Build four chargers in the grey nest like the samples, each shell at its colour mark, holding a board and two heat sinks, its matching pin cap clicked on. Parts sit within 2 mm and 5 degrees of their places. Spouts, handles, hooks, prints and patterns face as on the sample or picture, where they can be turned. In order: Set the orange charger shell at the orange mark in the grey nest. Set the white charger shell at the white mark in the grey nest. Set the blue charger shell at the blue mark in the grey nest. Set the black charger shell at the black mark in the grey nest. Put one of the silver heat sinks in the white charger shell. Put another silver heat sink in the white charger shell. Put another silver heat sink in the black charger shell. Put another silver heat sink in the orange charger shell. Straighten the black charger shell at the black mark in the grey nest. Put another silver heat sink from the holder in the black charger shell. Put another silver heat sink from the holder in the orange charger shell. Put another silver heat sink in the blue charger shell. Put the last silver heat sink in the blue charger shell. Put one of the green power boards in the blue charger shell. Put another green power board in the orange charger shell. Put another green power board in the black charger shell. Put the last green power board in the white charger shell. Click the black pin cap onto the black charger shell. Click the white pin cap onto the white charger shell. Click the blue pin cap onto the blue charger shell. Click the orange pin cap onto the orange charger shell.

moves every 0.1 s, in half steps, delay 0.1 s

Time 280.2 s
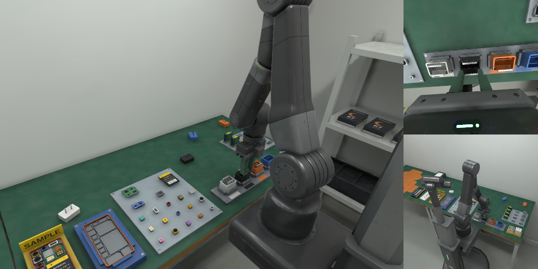C529 R551646445499600500574500567032e548498421

hold
hold
hold
hold
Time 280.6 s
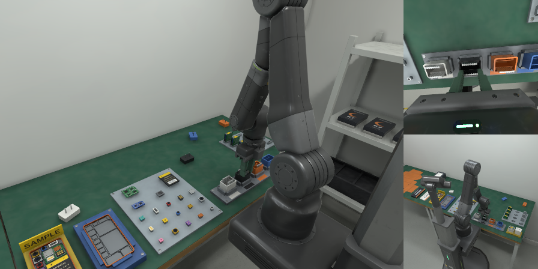C529 R552648445499600500575500567032e547499423

hold
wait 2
R499500498500500500512
hold
hold
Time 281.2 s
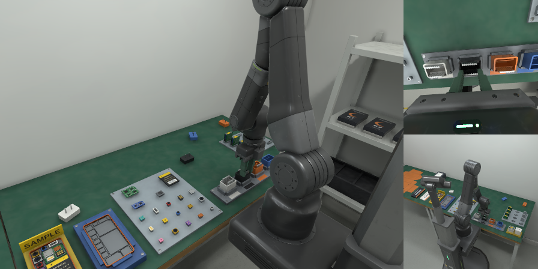C529 R552648445499600500574500567032e547499423

hold
R500496500
R500484500
R504474505500500500505
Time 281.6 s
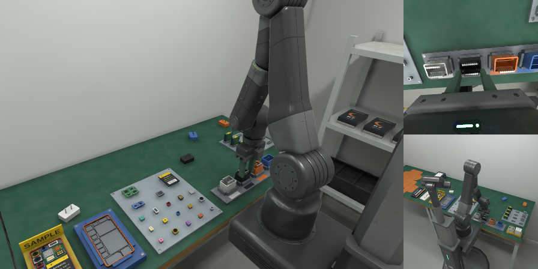C529 R551648445499600500574500567044e547499422

R511466523
R521464548
R530474572
R537488586
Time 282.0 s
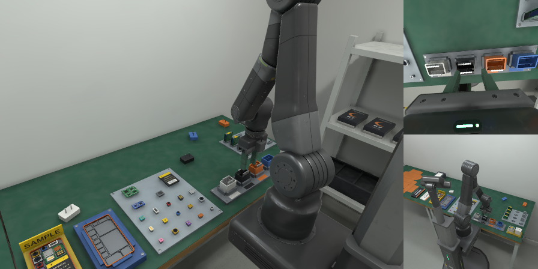C529 R554641450499600500574501567049e554496417

R538498593
R538500593
R540502592
R540502592
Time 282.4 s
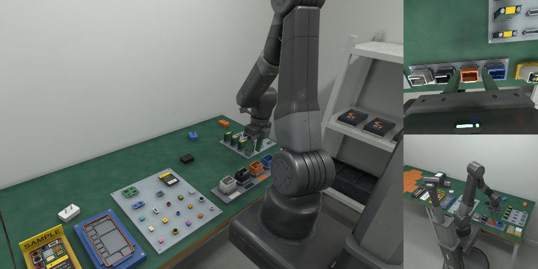C529 R562639470499600500574501567049e558499427

R540502592
R540502592
R540504592
R537502591501502497500
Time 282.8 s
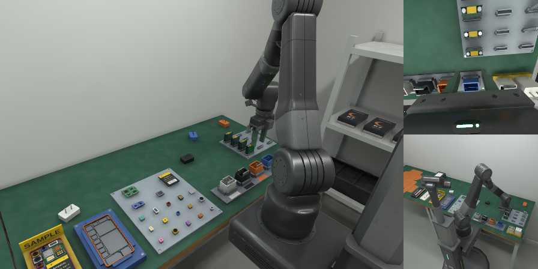C529 R571640490499600500574501567049e562505439

R537502591
R539502590502500499500
R539504590
R538506588
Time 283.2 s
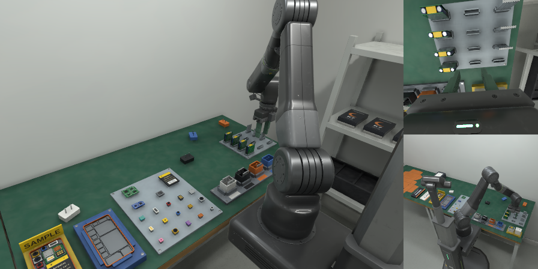C529 R579641511500600500575500566049e567513451

R535510581
R528512567
R518514542
R510514520
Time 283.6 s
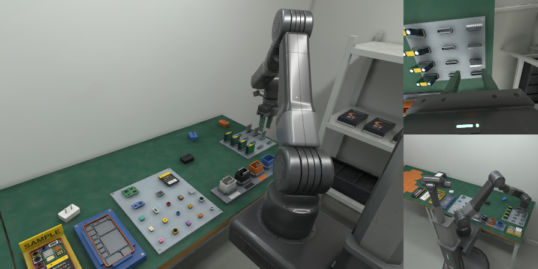C529 R587643529500600500575500566049e570522462

hold
R499500498
hold
hold
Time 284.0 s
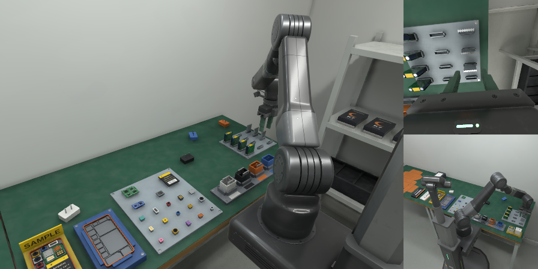C529 R588645532500600500575500566049e571525465

hold
hold
R498496496
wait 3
R501504497
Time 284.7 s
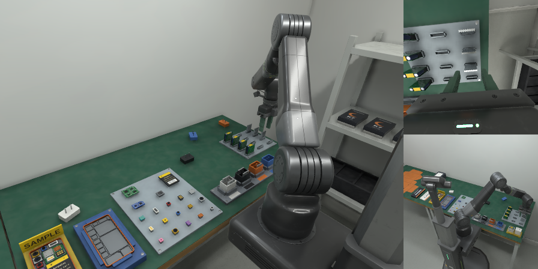C529 R588645532500600500575500566049e571524464

R499510498
R499514498
R499514498500500500460
R499512498500500500460
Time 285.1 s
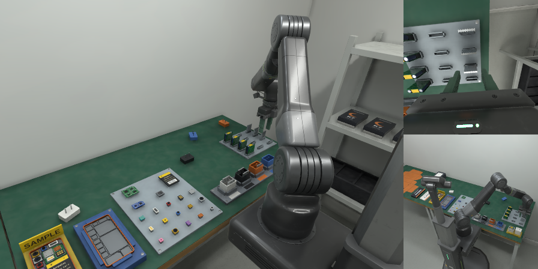C529 R587647532500600500575500566049e571526465

R499506498500500500460
R498502496500500500460
R498500496500500500490
R500500496500500500490
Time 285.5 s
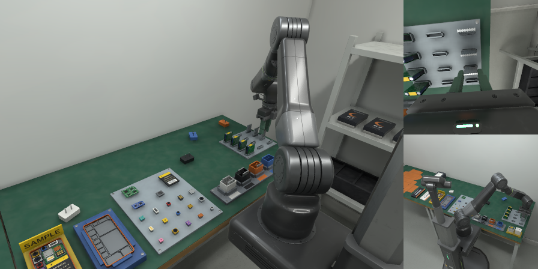C529 R587649532500600500575500566032e571527466

R501500497500500500490
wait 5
R499486498
R499470494
R494454483
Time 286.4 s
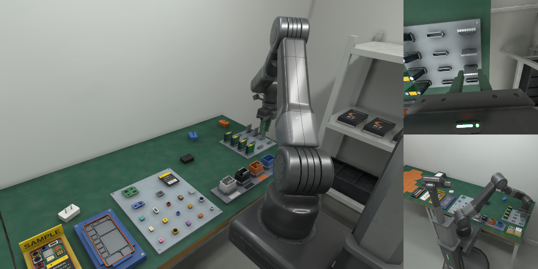C529 R587648532500600500575500566032e571526466

R488446466
R479456439
R472474414
R466484401
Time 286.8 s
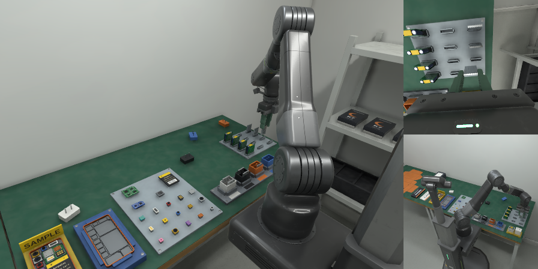C529 R585639525500600500575500566032e569518457

R462486398
R464488397
R464488397
R463488396
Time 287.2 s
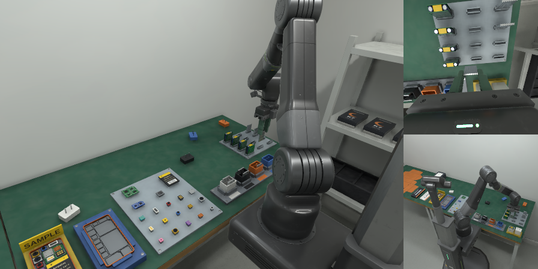C529 R577636503500600500575500566032e566507443

R463488396
R464486397
R465488399
R466492406
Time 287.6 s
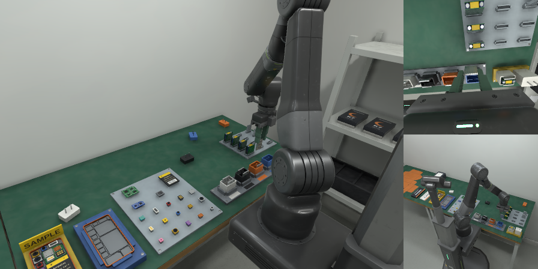C529 R569634481500600500575499566032e563499428

R469498417
R480510445
R491516471
R497512490
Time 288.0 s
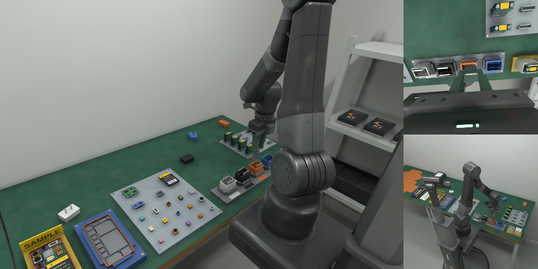C529 R563634463500600500575499566032e561495417

hold
R500500500
hold
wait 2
R500500500500502500500
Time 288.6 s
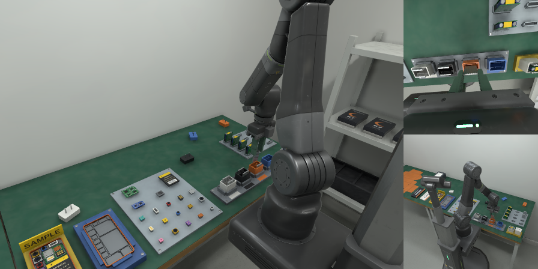C529 R563635462500600500575500566032e560495418

R498502501
hold
R500500500
hold
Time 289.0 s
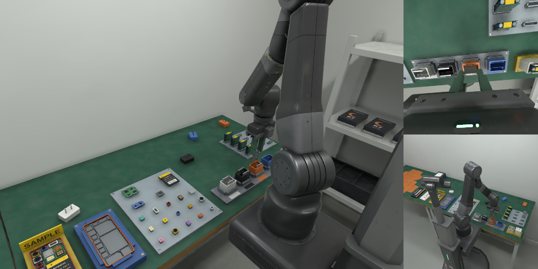C529 R563636463500600500575500566032e560496419

hold
R499504498500498500500
R499510498
R499514498
R502516499
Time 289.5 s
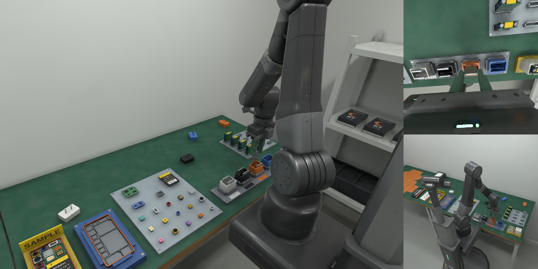C529 R563637463500600500575500566032e559496420

R500520500
R499522498
R499526498
R499530498
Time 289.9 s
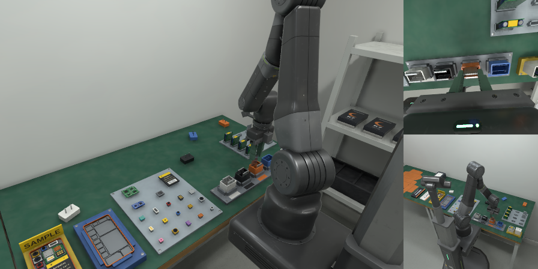C529 R563642463500600500575500566032e558498425

R500528500
R502522499
R501510497
hold
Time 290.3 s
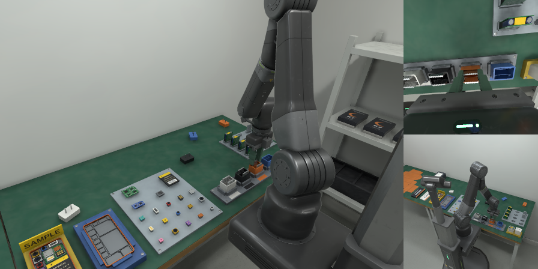C529 R563647463500600500575500566032e556502432

hold
hold
R499500498500500500512
hold
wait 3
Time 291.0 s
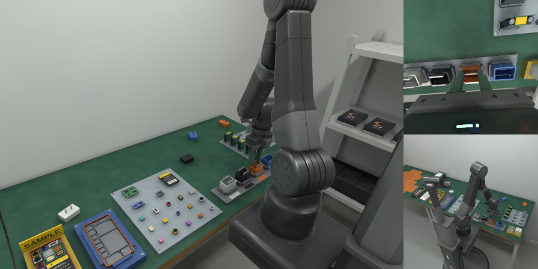C529 R563647463500600500575500566036e555502432

hold
R502492499
R502478499
R504468513501500502505
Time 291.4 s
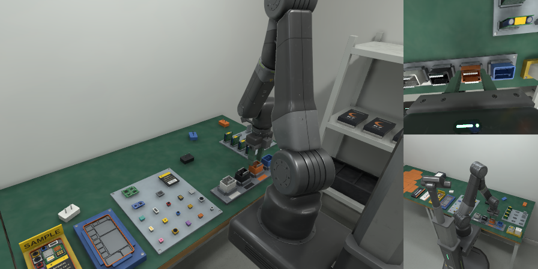C529 R563646463500600500575500566044e556501432

R508464540
R516468570
R522482592
R523494604
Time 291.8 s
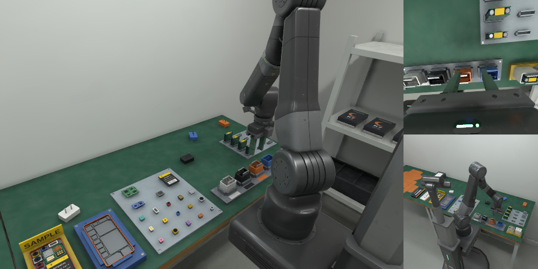C529 R565639474499600500575501566049e559499428

R524500606501500497500
R523504604
R523504604
R523504604
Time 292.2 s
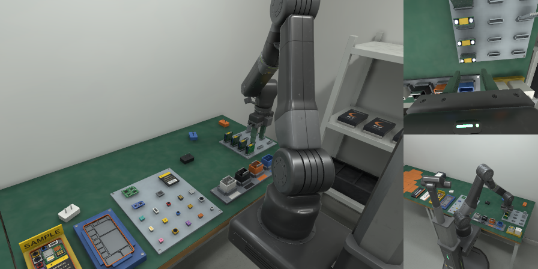C529 R570640497500600500575500566049e562506441

R523502604
R523504604
R525504603
R523508598
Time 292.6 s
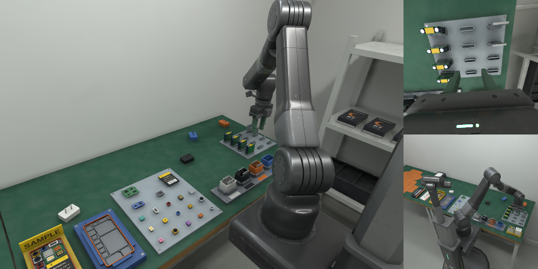C529 R576641521500600500575500566049e564515454

R522512592
R517514572
R509516542
R504512518
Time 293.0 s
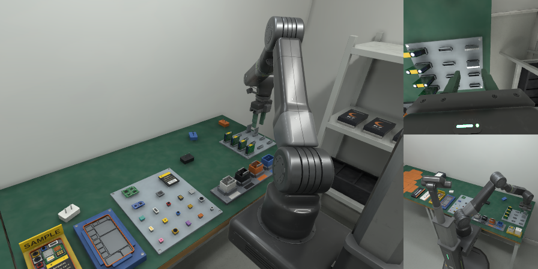C529 R580644539500600500575500566049e567527466

hold
hold
R499498498
hold
R499502498
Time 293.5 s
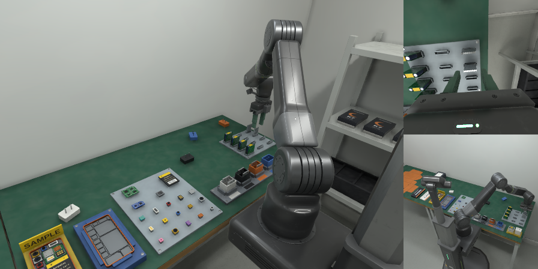C529 R580645540500600500575500566049e567529468

R498508496
R498512496
R499514498
R499512498500500500460
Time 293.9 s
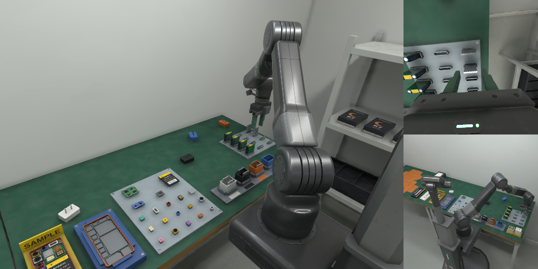C529 R580647540500600500575500566049e567530469

R499508498500500500460
R498504496500500500460
R500500496500500500466
hold
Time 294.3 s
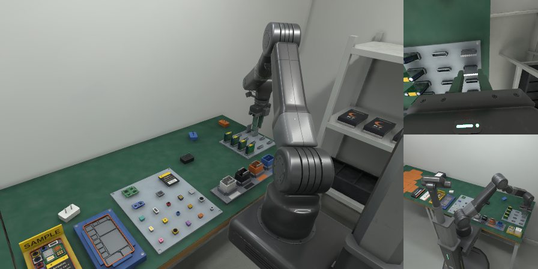C529 R580649541500600500575500566032e567531470

hold
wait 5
R499488498
R499472494
R499456474
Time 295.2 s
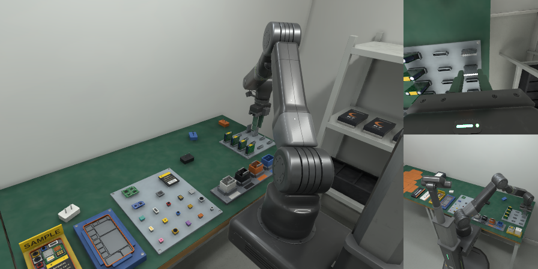C529 R580648540500600500575500566032e567531470

R500450449
R499456423
R496468404
R495478393
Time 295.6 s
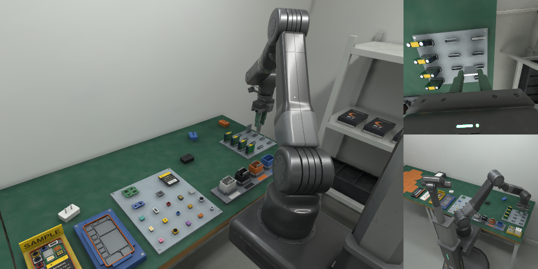C529 R580639528500600500575500566032e567521461

R497482393
R497484393
R495486393
R495488393
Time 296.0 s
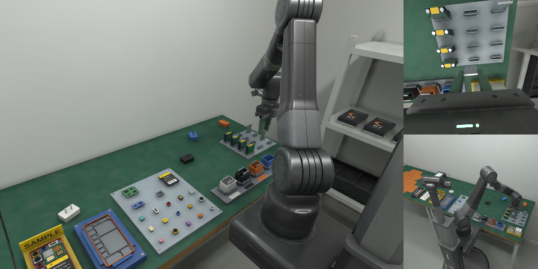C529 R579635505500600500575500566032e567509446

R496490395
R497494402
R498500412
R497506439
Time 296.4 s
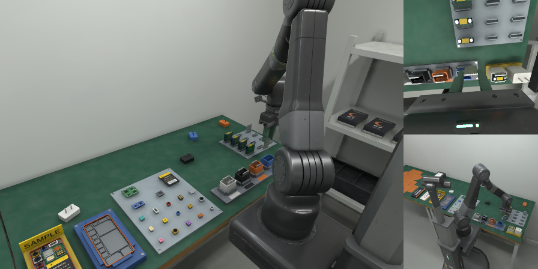C529 R578634483500600500575500566032e567500432

R499512465
R499508485
hold
hold
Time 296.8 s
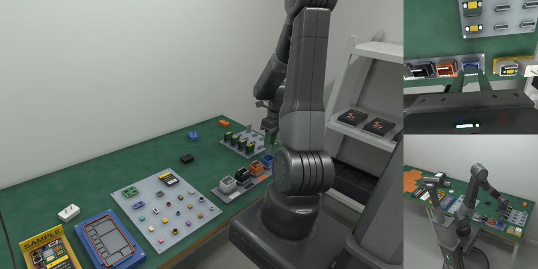C529 R578636476500600500575500566032e567499428

hold
R498504501
R498510501499500498500
R499514498
R499516498
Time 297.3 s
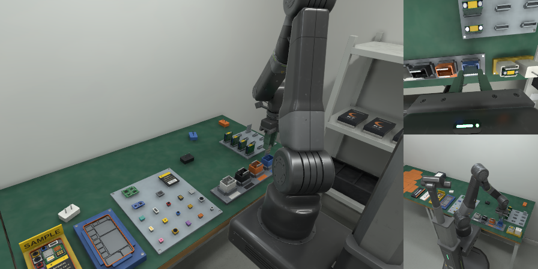C529 R578637477501600499575500566032e566499429

R499520498
R499522498
R499526498
R501530497
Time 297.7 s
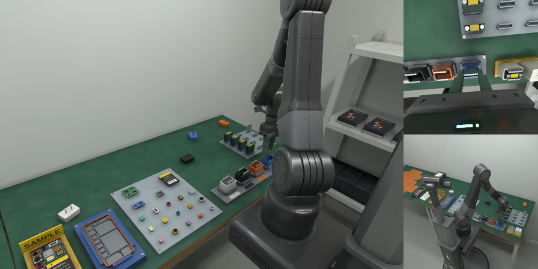C529 R578642476501600499575500566032e566501434

R501528497
R499520498
R499510498
hold
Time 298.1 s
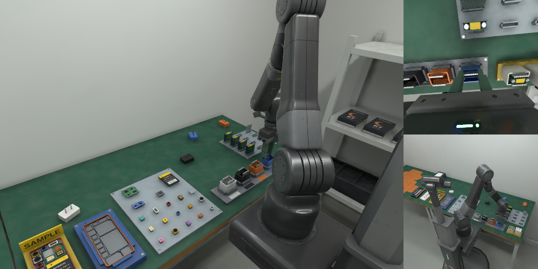C529 R578647476501600499575500566032e565505439

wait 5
R499498498
hold
hold
R499498498500500500512
hold
hold
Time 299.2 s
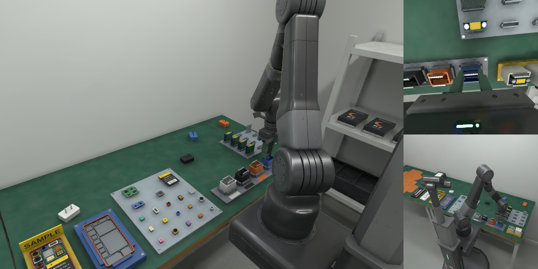C529 R578647476501600499575500566032e565505440

hold
R501498497
R501488497
R499476503500500500505
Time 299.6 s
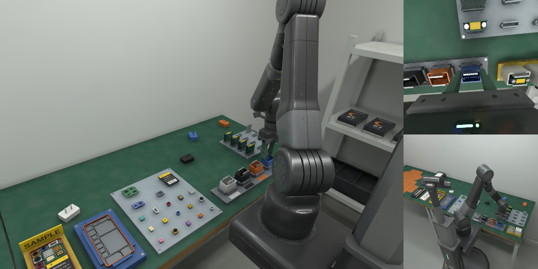C529 R578647476501600499575500566044e565505440

R497466521
R497464544
R494472571
R493486592
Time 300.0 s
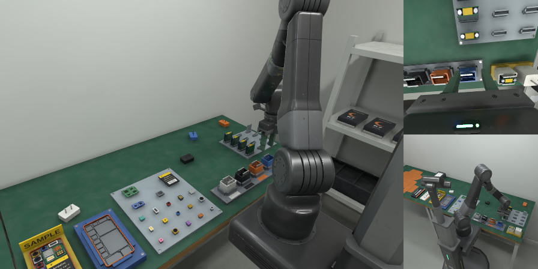C529 R578640483501600499575500566049e565503436

R492496599
R492502599
R492504599503500501500
R492504599
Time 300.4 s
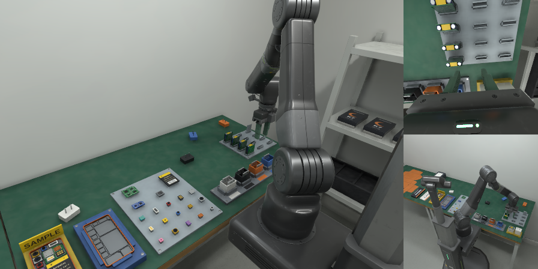C529 R576640505501600499575500566049e565509446

R492502599
R492502599
R492504599
R491506597
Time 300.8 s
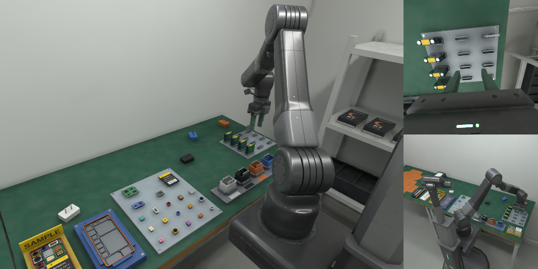C529 R574641528501600499575500566049e564518458

R492510590
R494514576
R497514550
R499514525
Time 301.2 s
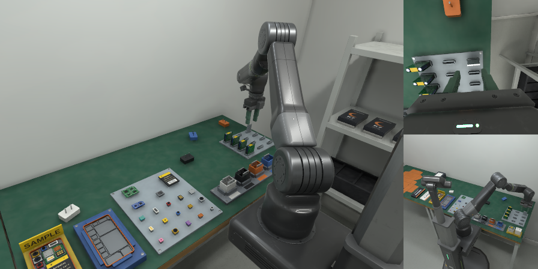C529 R573644546501600499575500566049e563531470

R497508508503500501500
R498502501
hold
hold
hold
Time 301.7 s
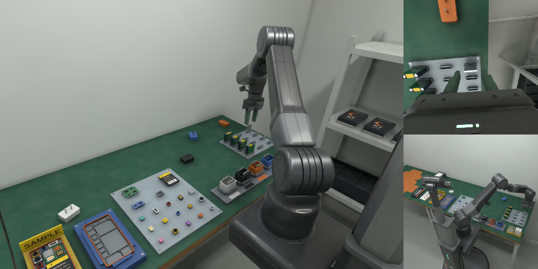C529 R573645549500600500575500566049e563534472

R500504496
R498510496
R499514498
R499512498500500500460
R501510497500500500460
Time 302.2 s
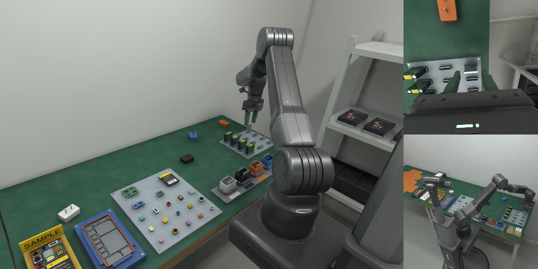C529 R572647549500600500575500566049e563535473

R501506497500500500460
hold
hold
R498498496500500500468
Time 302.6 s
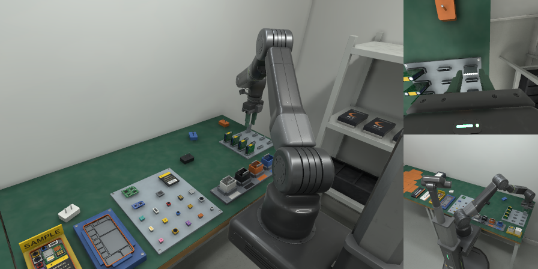C529 R573649549500600500575500566032e563536474

hold
hold
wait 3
R501486497
R501470493
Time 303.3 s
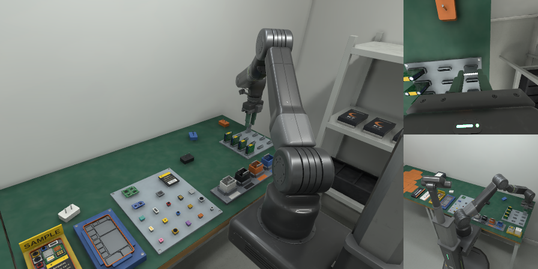C529 R572649549500600500575500566032e563536474

R502456472
R505452446
R510458420
R512470401
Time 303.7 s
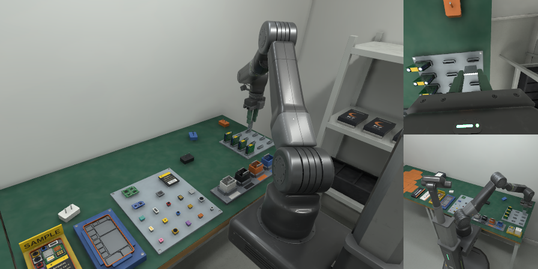C529 R573641543500600500575500566032e563529468

R513480394
R512484392
R512488392
R512488392
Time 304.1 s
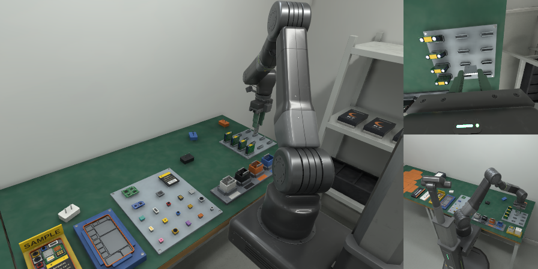C529 R576637521500600500575500566032e565515454

R512488392
R514488391
R514488391
R512490392
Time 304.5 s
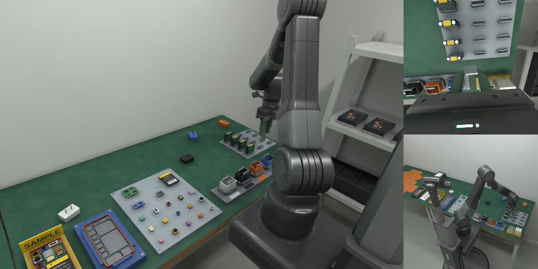C529 R579635498500600500575500566032e567504439

R511496399
R509502412
R505508437
R503512465
